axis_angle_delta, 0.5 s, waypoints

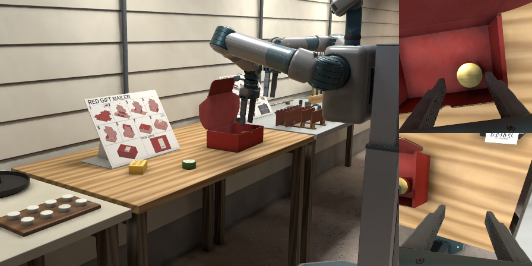R 562 -310 212, 0 18 -98, 1 -98 -18, 72. L 552 -53 111, 11 0 -99, 2 -100 0, 72. Base. Camera -546 1949 534, 55 -81 -21, -83 -57 0

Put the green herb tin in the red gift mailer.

right position: 0.0 0.0 0.0; rotation: -0.99 0.09 -0.10 0.1
left position: -0.5 19.7 2.3; rotation: 0.54 0.55 -0.64 0.7
base: 0.0 0.0 0.0
